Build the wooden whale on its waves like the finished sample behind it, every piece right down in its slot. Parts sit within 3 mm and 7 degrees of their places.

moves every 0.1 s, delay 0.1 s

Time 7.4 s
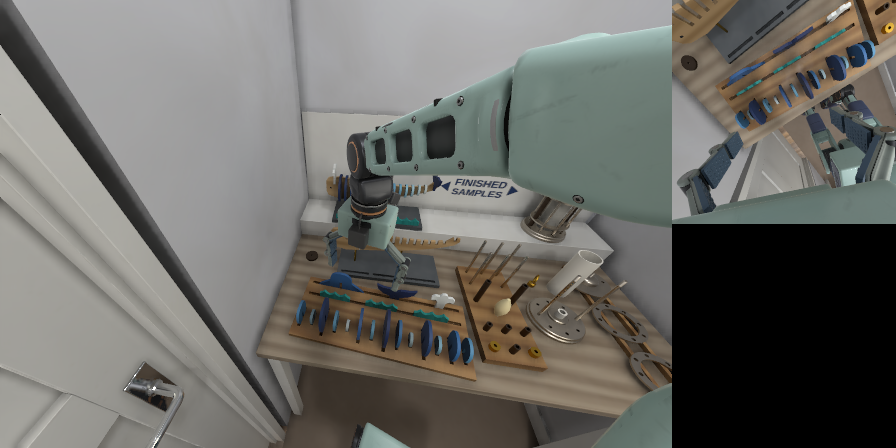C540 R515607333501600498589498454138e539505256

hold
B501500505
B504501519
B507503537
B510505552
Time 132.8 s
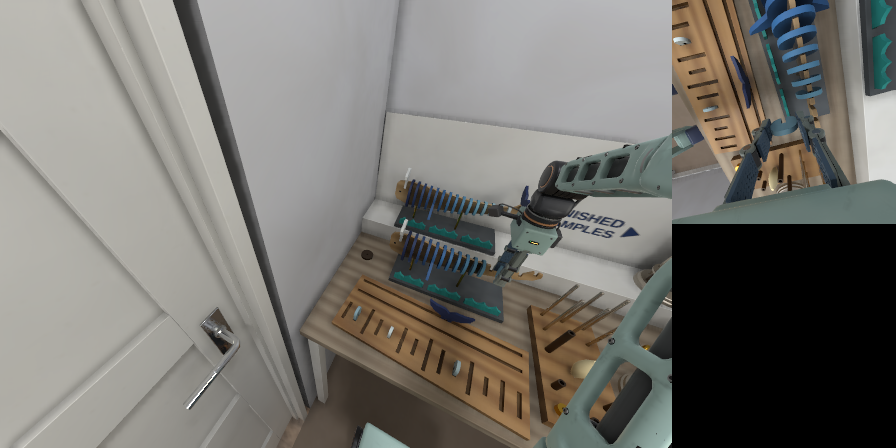C540 R613627353500600499546501589042e578521281

R508497522
R504498511501500499500
hold
hold
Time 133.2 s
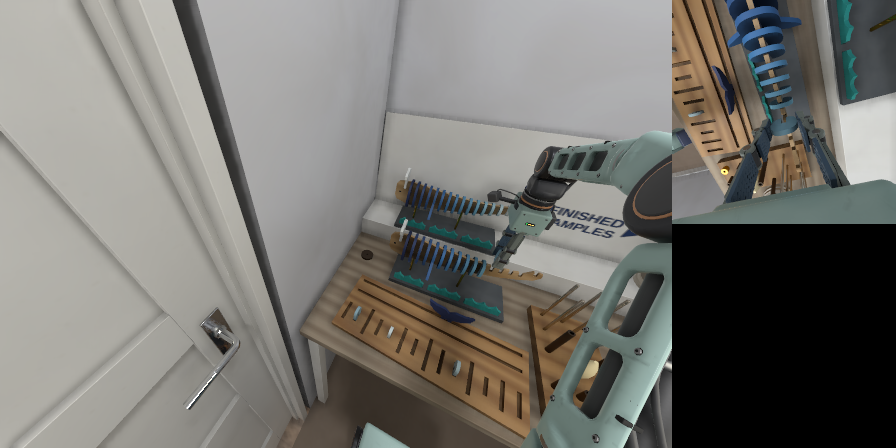C540 R617625364500600500545500590042e581528288

hold
R500504499
R499509499
R499513500
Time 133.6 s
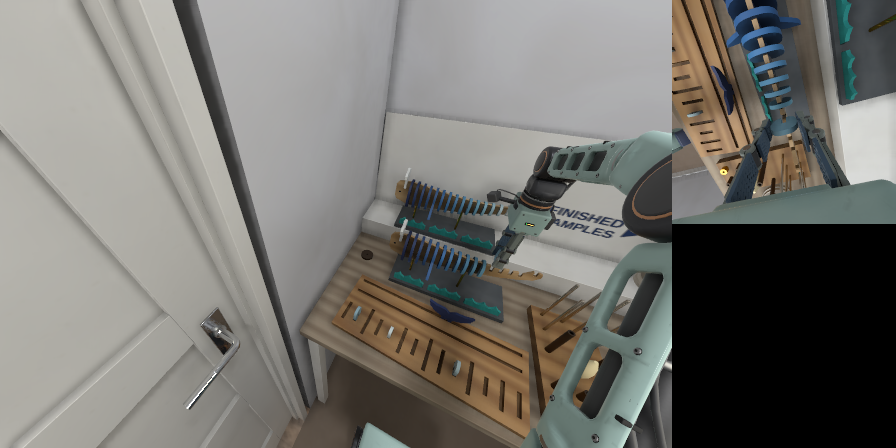C540 R617626364501600500544500590042e581528288

R500514501
R500515500
R500515500
R500515500
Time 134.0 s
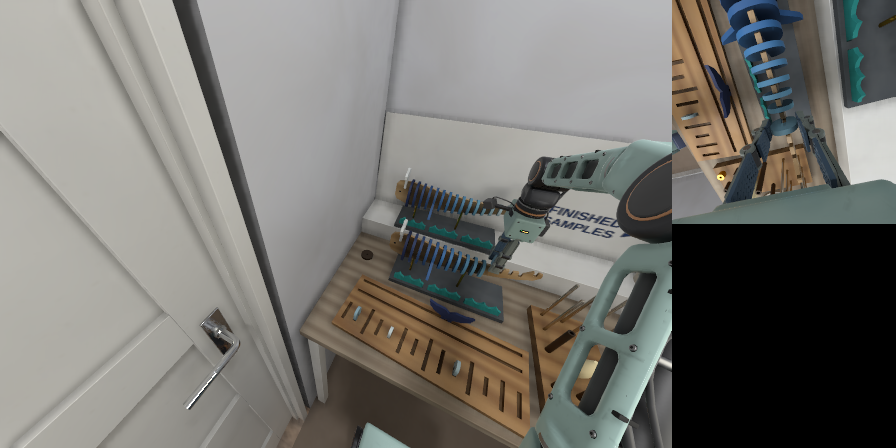C540 R617632364500600500544500590042e582530289

R500515500
R500513500
R500511500
R500506500
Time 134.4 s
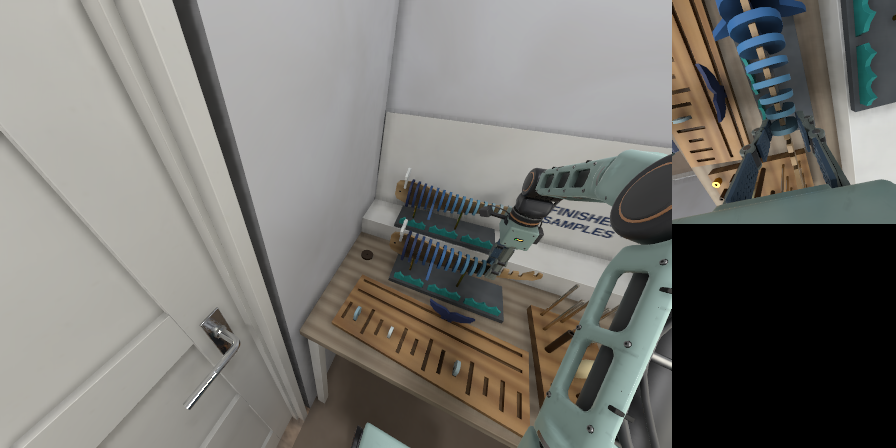C540 R617638364501600500544500590042e583531291

hold
hold
R500501500500500500512
hold
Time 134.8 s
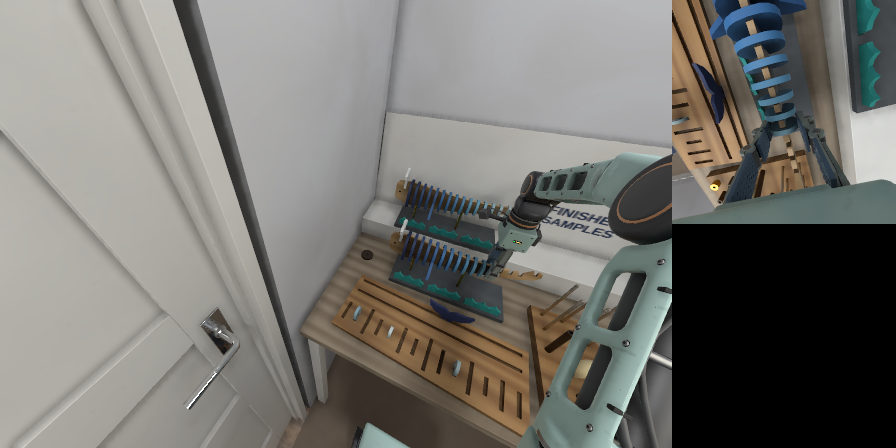C540 R617639364501600500544500590042e584532291

hold
hold
R500496500
R500489500
